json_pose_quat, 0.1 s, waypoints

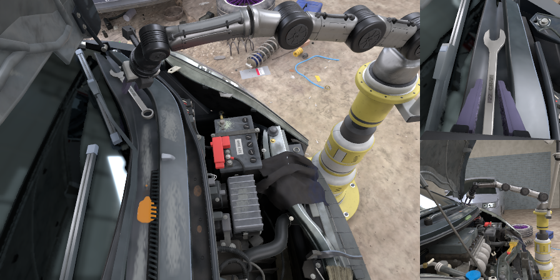R 766 3 979, 53 -35 -77, -81 -48 -34, 26. Camera 528 547 1458, 5 -57 -82, -99 8 -11
{"arm": {"position": [0.766, 0.003, 0.979], "rotation": [0.004, 0.789, -0.511, 0.340], "gripper": 0.026}}

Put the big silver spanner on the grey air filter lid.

{"arm": {"position": [0.766, 0.003, 0.975], "gripper": 0.000}}
